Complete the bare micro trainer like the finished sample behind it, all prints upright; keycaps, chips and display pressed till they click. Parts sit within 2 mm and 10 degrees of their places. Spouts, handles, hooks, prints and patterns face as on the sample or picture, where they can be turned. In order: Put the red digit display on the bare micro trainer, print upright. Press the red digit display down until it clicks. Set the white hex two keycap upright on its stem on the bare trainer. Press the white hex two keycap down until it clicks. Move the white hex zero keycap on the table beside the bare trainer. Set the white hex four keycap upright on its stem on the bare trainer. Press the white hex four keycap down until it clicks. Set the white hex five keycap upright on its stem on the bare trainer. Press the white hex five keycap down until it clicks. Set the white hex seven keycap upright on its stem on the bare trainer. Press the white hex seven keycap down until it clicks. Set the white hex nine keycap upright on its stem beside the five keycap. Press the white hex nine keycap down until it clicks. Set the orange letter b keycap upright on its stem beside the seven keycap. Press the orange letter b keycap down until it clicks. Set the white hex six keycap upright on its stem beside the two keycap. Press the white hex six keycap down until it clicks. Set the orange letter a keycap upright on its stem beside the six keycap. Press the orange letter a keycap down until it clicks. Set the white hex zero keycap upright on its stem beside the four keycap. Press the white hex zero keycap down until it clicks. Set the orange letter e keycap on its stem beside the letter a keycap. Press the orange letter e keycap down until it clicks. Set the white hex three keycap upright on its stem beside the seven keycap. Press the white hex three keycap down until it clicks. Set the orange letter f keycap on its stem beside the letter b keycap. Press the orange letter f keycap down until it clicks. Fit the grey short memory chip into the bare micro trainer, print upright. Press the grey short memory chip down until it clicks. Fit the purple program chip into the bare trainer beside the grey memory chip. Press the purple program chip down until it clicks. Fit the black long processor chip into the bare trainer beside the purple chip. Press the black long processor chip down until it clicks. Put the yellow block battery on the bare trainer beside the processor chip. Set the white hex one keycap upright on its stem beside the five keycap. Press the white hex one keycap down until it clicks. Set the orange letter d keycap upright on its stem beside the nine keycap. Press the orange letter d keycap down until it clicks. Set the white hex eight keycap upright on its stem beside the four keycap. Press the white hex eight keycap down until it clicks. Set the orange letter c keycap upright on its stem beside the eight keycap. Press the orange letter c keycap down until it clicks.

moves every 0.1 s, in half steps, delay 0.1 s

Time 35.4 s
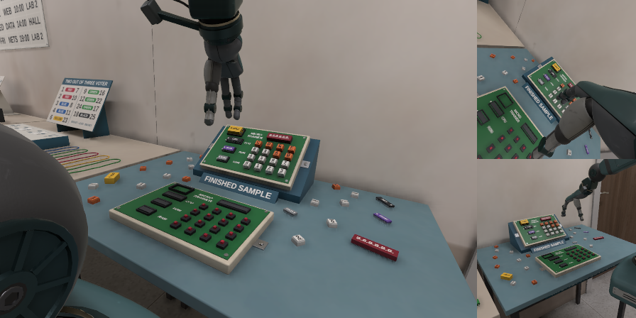C517 R491514361499600500530500595096t515488623i521606624m504606625e462435252

hold
Rm500498500
Ri498500500m500481499
Ri496500500m500456485
Ri495500500m501444462
Rm502458456
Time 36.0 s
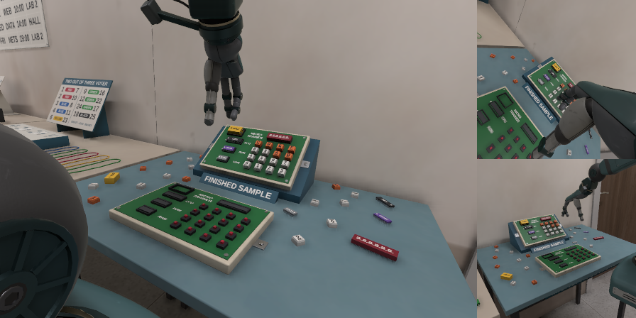C517 R491514361499600500530500595087t515488623i518605624m504574618e462435252

Ri498500500m502481468
hold
Rm501498493
Rm500500495
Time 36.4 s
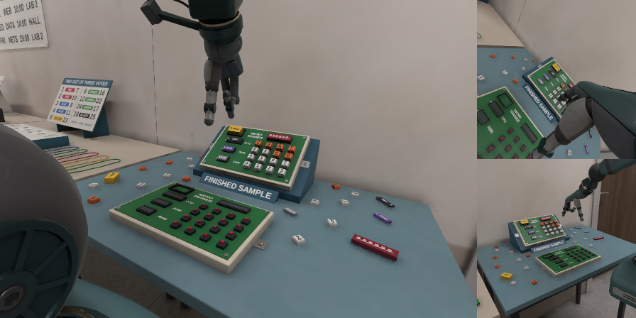C517 R491514361499600500530500595072t515488623i516605624m506544579e462435252

hold
hold
Re501494503
hold
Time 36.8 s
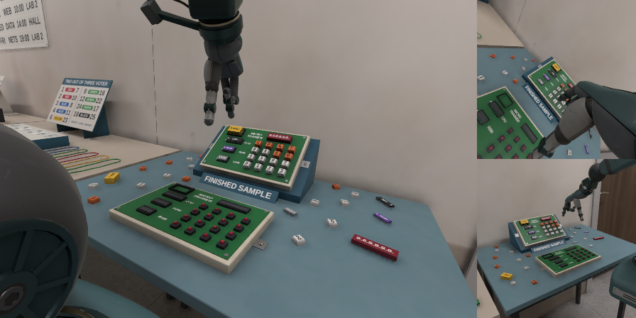C517 R491514361499600500530500595072t515488623i516605624m506544574e462435252

R500502500e502484505
Re503480508
Re503476508
Re502476510
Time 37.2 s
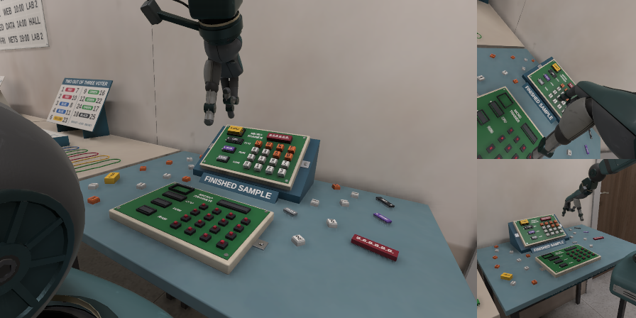C517 R491515361499600500530500595072t515488623i516605624m506544574e462432253

Re504474511
Re503470512
Re505468513
Re506464516
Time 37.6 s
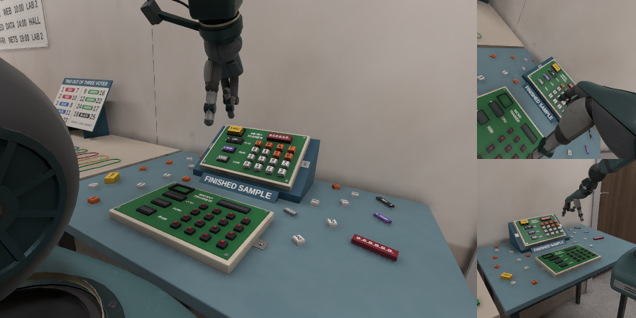C517 R491515361499600500530500595072t515488623i516605624m506544574e463427255

Re507462519
Re506460520
Re507458523
Re508456526
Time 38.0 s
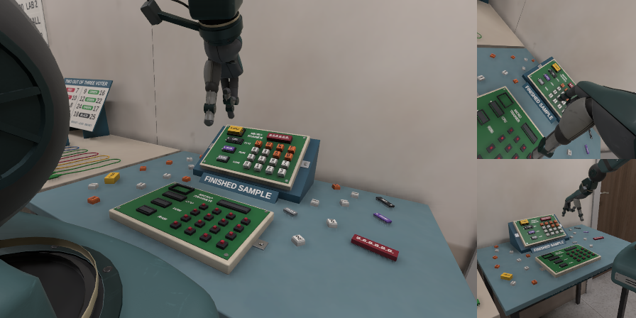C517 R490515361499600500530500595072t515488623i516605624m506544574e464419258

Re509454528
Re509454531
Re510454534
Re510454536
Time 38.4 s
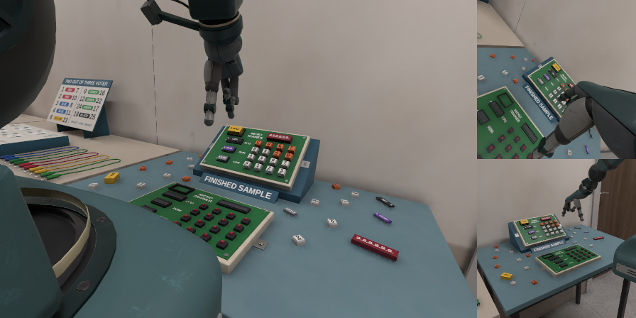C517 R490515361499600500530500595072t515488623i516605624m506544574e466410264

Re510456538
Re512456539
Re511458541
Re513458542
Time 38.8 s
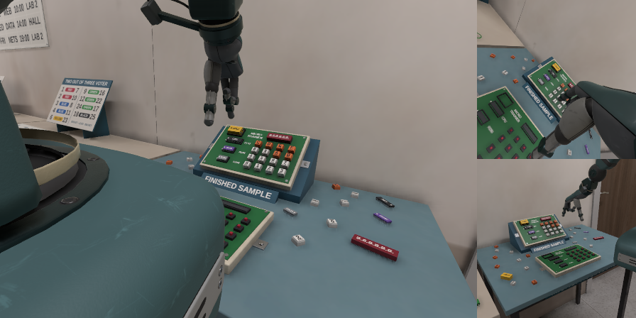C517 R490515361499600500530500595072t515488623i516605624m506544574e468401272

Re512460544
Re514462544
Re513464546
Re513466546
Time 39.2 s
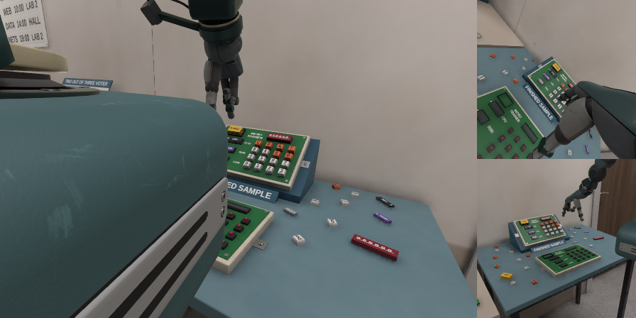C517 R491515361499600500530500595072t515488623i516605624m506544574e470393280

Re513468546
Re513470546
Re515472547
Re515472547
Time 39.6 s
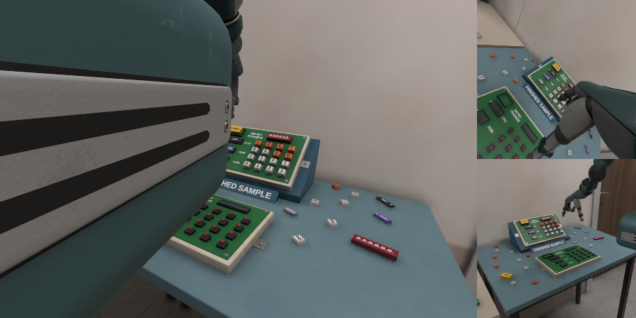C517 R491515361499600500530500595072t515488623i516605624m506544574e473386290

Re514474549
Re514476549
Re514478549
Re515480547
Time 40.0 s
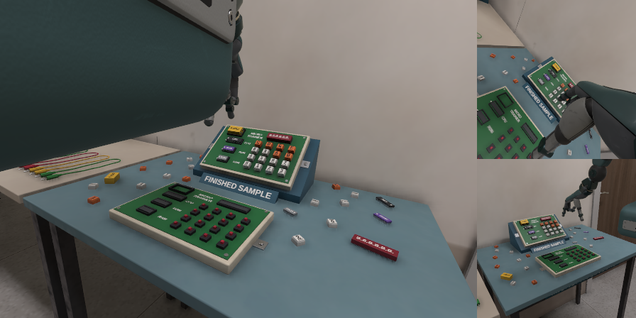C517 R490515361499600500530500595072t515488623i516605624m506544574e476381300

R500498500e513482546
Re513484546
Re513486546
Re511490541
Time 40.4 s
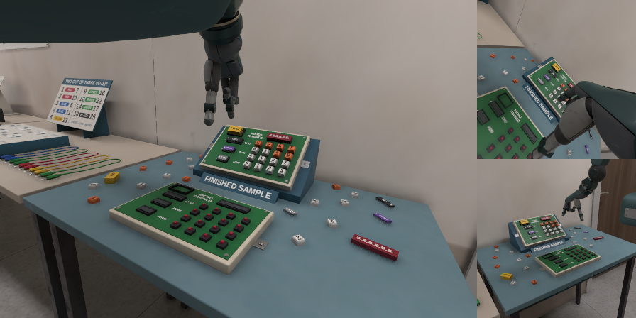C517 R490515361499600500530500595072t515488623i516605624m506544574e479377309

Re510492534
Re508494526
Re508494521
Re507494519
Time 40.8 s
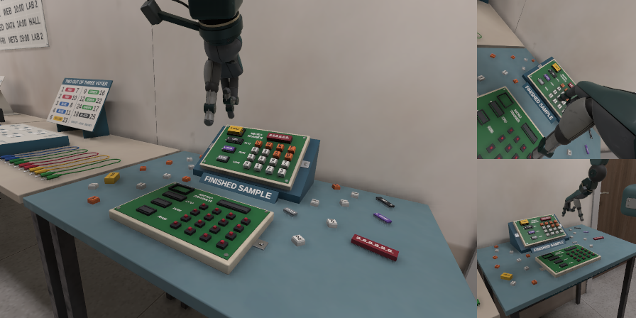C517 R490515361499600500530500595072t515488623i516605624m506544574e481375317

R501498498e506496516
Re505496513
hold
Re501498507
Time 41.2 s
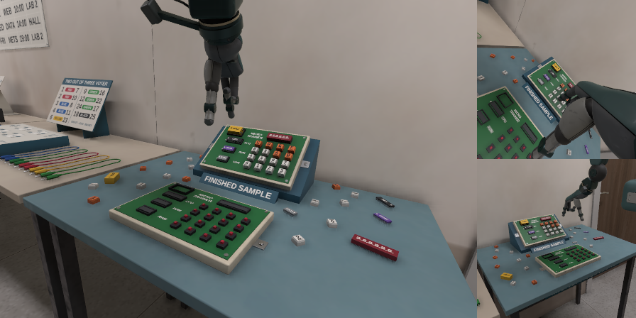C517 R491515361499600500530500595072t515488623i516605624m506544574e483375320

hold
hold
hold
R503498499t500501500i500499500
R515498496500504500500t500512501i499489501
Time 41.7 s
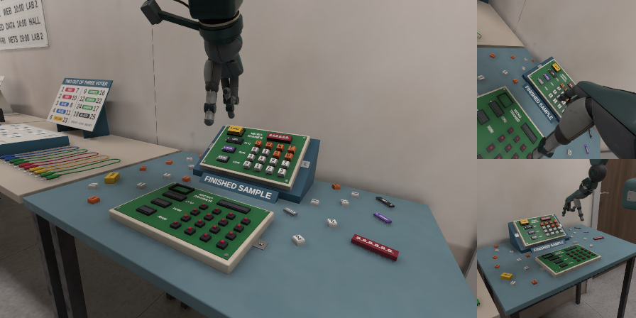C517 R491515361499600500530500595072t515488623i516605624m506544574e483374321

R534500490500510500500t500512501i499489501
R563500479500520500500t500513499i500485495
R589500467500528500500t500511494i500486489
R615498455500536500500t500513486i501486483
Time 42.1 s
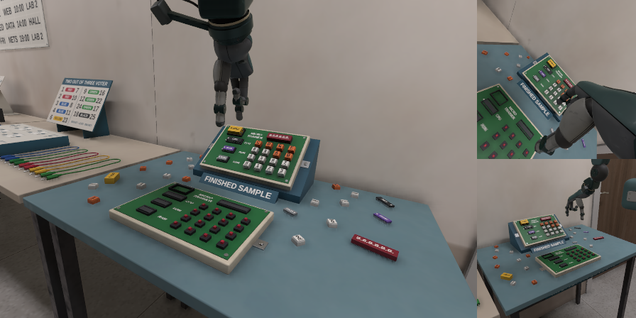C517 R497515359499600500537500593053t515500624i515592624m506544574e487374320

R631498445500540500500t501512484i501489487
R634500429499542497500t501511488i501497493
R627500410499542497500t500505494i500497498
R614500392499544497500t500503498i500497500
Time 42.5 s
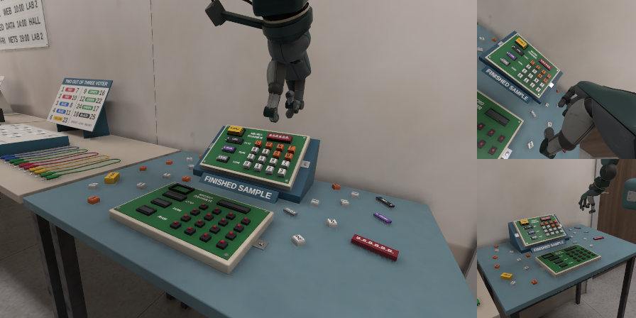C517 R521515349499600500560500580029t516516609i516576608m506544574e500375313

R601500382498544499500t500502499i500498500
R583506387498540499500t500506499i500496499m500500498
R567514401499532497500t500501500i500498500m500500499
R546522431499522497500t500504499i500495499m500500498
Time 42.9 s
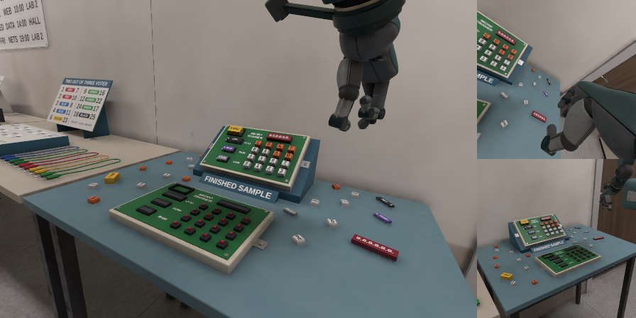C517 R539515331499600500579501561025t516519606i516574607m506544574e512375301

R529526458498512499500t500499500i500501500m500500501
R514518480498506499500
R506508492
Ri500501501
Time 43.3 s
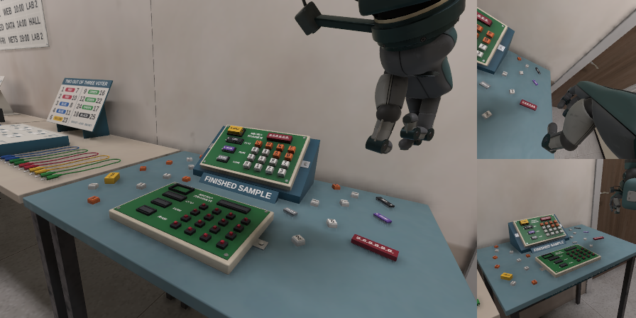C517 R547519319500600500587500550022t516522606i517572607m506544574e519379298

hold
hold
hold
B500500504
B500500511
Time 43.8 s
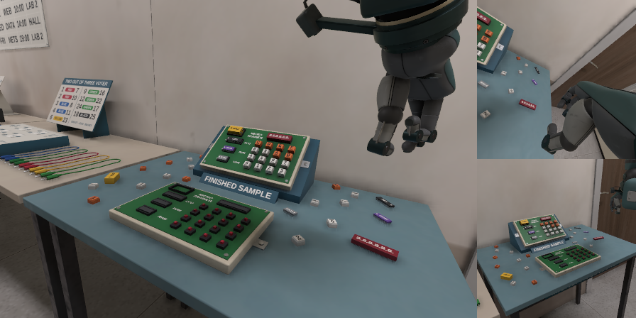C517 R547520318500600500587500550023t516521606i517573608m506544574e519379298

B500500520
B500500528
R497500501500500500500 B500500536
B500500544
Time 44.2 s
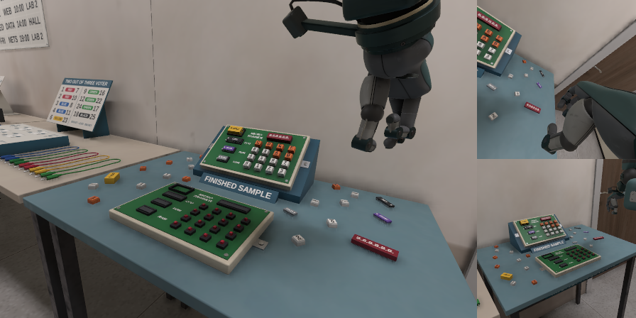C517 R543520323500600500584500555023t516521606i517573608m506544574e517379301

B500500551
B500500558
B500500564
B500500569
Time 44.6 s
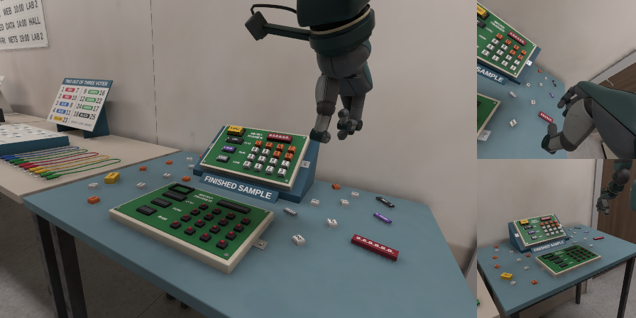C517 R533520333500600500576500565023t516521606i517573608m506544574e510379308

B500500574
B500500578
B500500582
B500500585
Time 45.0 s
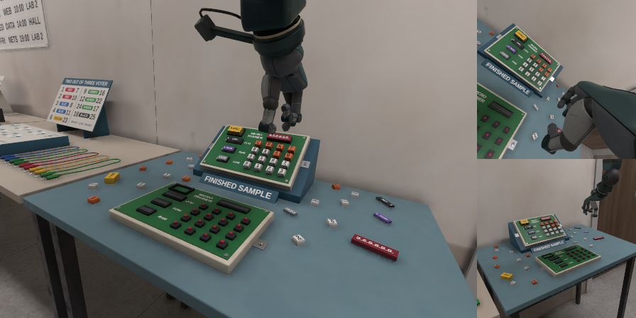C517 R513520347500600500559500581023t516521606i517573608m506544574e498379317

B500500587
R497498501 B500500589
B500500589
B500500589
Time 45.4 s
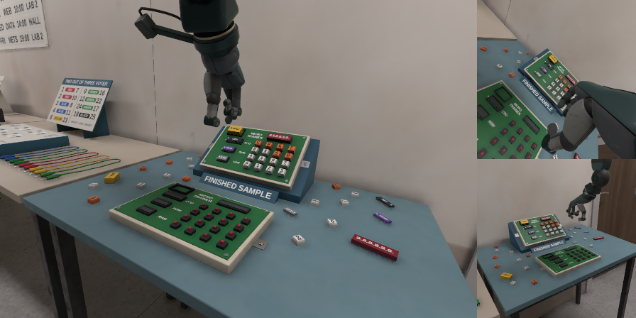C517 R488519357500600500537500593023t516521606i517573608m506544574e481379323

B500500588
B500500586
R500500500 B500500583
B500500580
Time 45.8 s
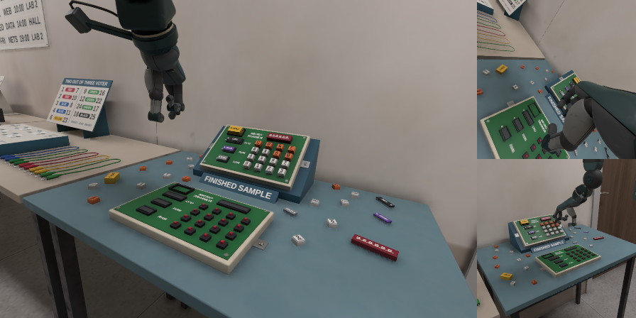C517 R462519360500600500513500599023t516521606i517573608m506544574e463379326

B500500576
B500500571
R500500500 B500500565
B500500558
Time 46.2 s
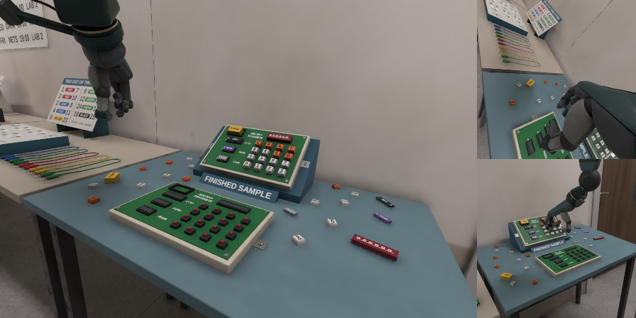C517 R439519358500600500492500600023t516521606i517573608m506544574e448379324

B500500552
B500500545
R500500500 B500500538
B500500530
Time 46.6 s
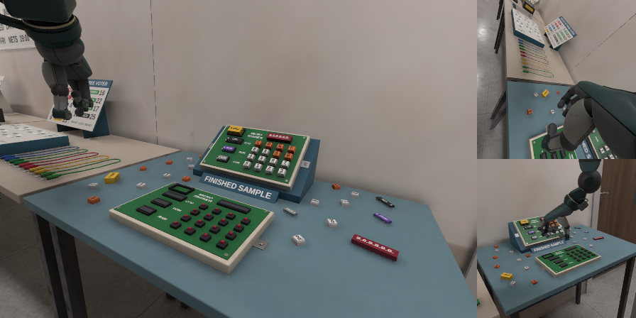C517 R425519353500600500478500597023t516521606i517573608m506544574e437379321

R502500501 B500500522
B500500513
B502500505
B510500500
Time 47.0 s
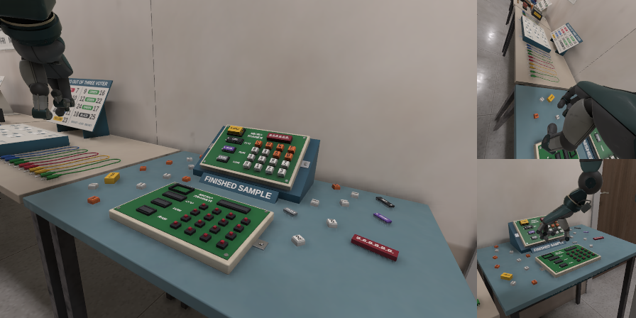C517 R419519351500600500472500596023t516521606i517573608m506544574e433379320

B525500499
R496502503 B542500499
B553500499
B555500499
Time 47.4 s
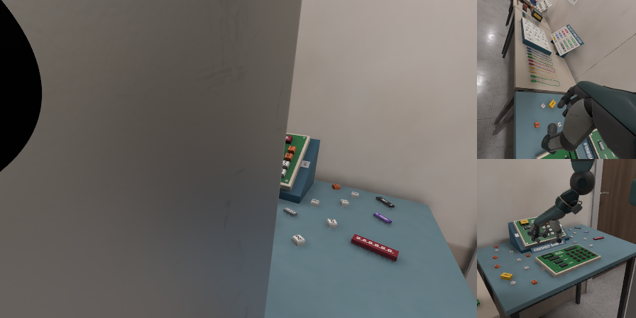C517 R410519357500600500472500596023t516521606i517573608m506544574e425379324

B549500499
B538500500
B521500500
B507500498
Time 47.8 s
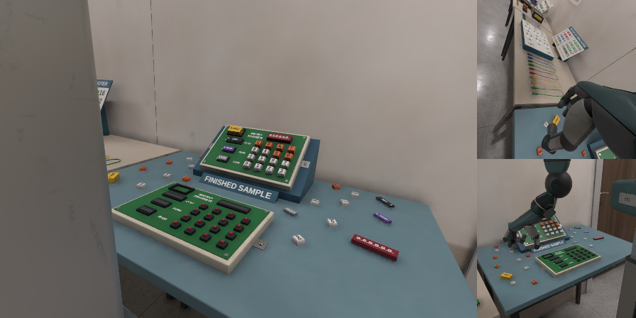C517 R393520368500600500473500596023t516521606i517573608m506544574e408379335

B499500493
B499500486
B499500479
B500500471
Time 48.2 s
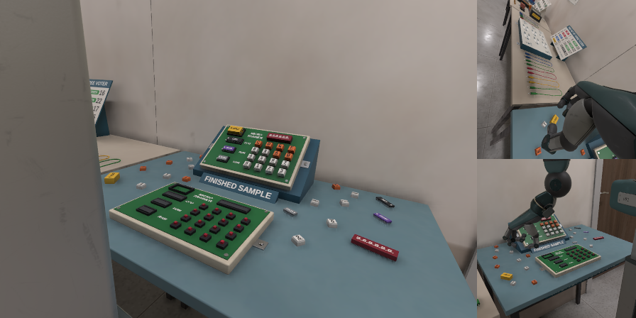C517 R396519368500600500475500597023t516521606i517573608m506544574e408379336

R502500501 B500500464
B500500458
B500500452
B500500446
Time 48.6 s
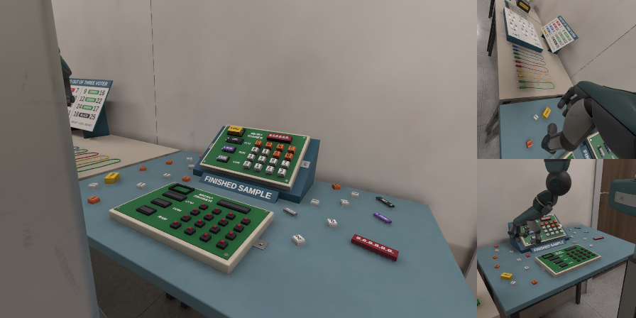C517 R407519372500600500485500599023t516521606i517573608m506544574e415379339

B500500439
B500500434
B500500430
B500500426
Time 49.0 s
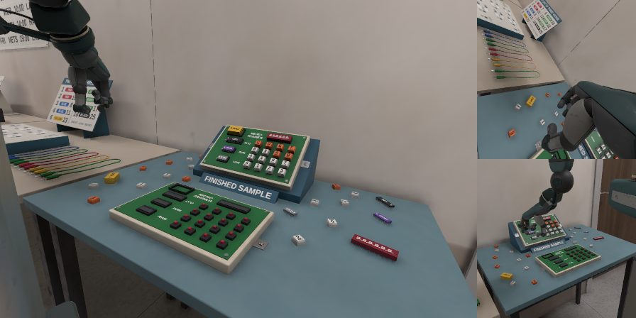C517 R425519376500600500503500600023t516521606i517573608m506544574e426379341

B500500422
R503500499 B500500418
B500500415
B500500413
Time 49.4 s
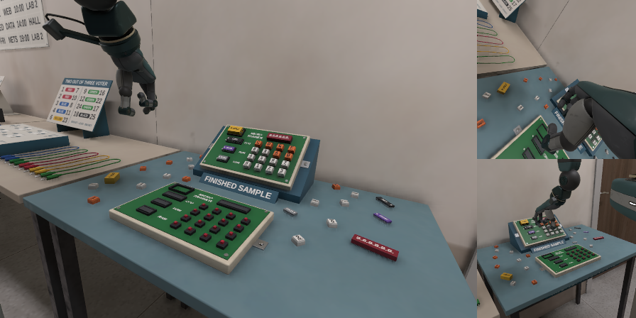C517 R449519375500600500525500597023t516521606i517573608m506544574e442379342

B500500411
B500500410
B500500409
B500500409
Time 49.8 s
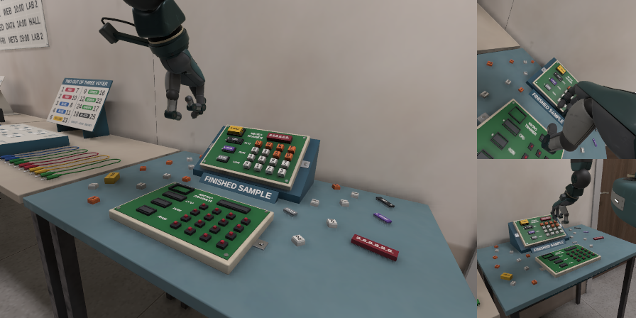C517 R475520369500600500549500587023t516521606i517573608m506544574e460379338

B500500410
B500500412
B500500414
B500500416
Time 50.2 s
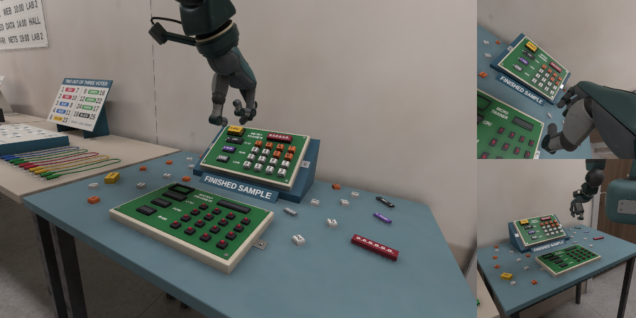C517 R499520356500600500569500572023t516521606i517573608m506544574e476379329

B500500419
B500500422
B500500426
R500500500 B500500431
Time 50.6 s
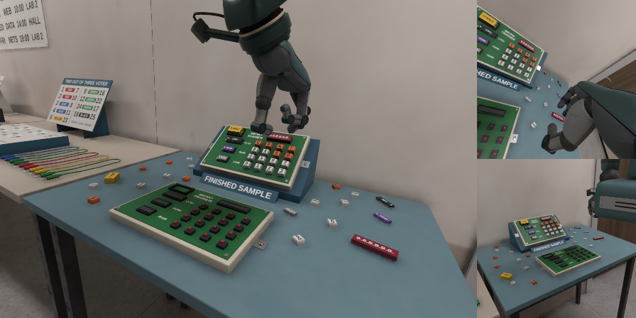C517 R517520339500600500584500555023t516521606i517573608m506544574e489379319

B500500436
B500500441
B500500447
B500500454
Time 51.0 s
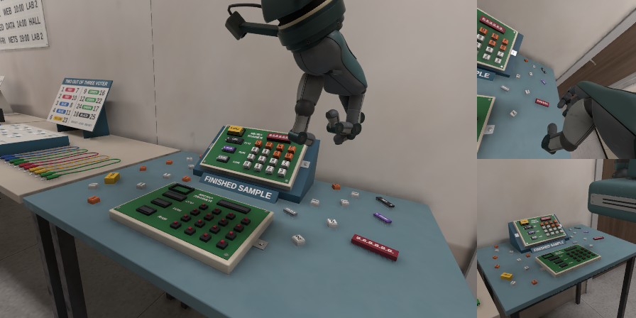C517 R528520324500600500592500539023t516521606i517573608m506544574e497379308

R500500500 B500500460
B500500466
B500500473
B500500481
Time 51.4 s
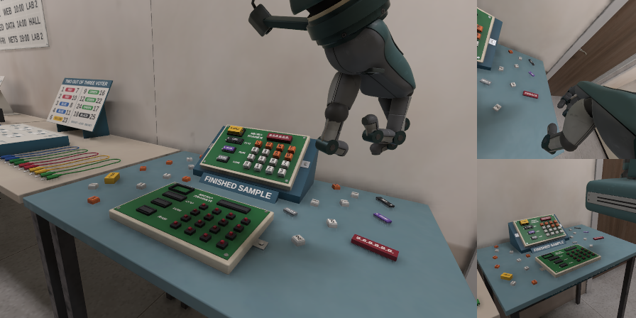C517 R534520313500600500596500529023t516521606i517573608m506544574e502379300

R499500502 B500500488
hold
hold
hold
